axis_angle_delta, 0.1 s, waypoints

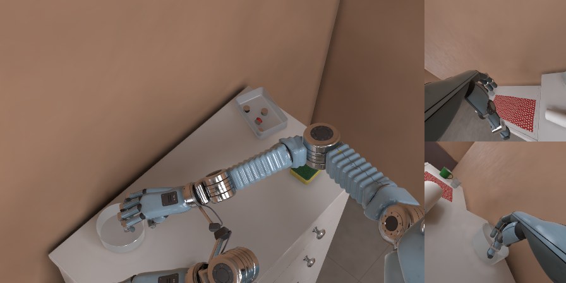R 659 -321 64, 24 -8 -97, 96 15 23, 37, tips 16 63 127, 25 116 127, 6 116 127, -11 117 122, -27 120 106. L 620 -3 348, 0 0 -100, -100 0 0, 108, tips 16 -23 126, 25 -155 127, 6 -155 127, -11 -156 122, -28 -156 103. Camera 526 441 1526, -3 -57 -82, -100 3 2

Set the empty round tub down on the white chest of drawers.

right position: -1.3 -0.3 3.6; rotation: 0.27 0.56 0.78 0.7; gripper: 4.4; thumb: 0.0 -0.4 0.1; index: 0.0 0.3 0.0; middle: 0.0 0.4 0.0; ring: 0.0 0.3 0.0; little: 0.0 0.3 0.0
left position: 0.0 0.0 0.0
